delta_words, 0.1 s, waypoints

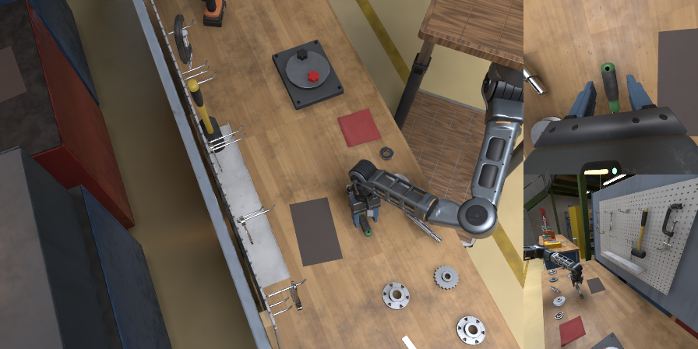R 264 1741 558, 12 91 -39, -95 -1 -30, 56. Camera 1795, -5 92 39, 100 5 0

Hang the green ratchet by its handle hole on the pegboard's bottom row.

R right 5 down 25 near 7 tipaway 0
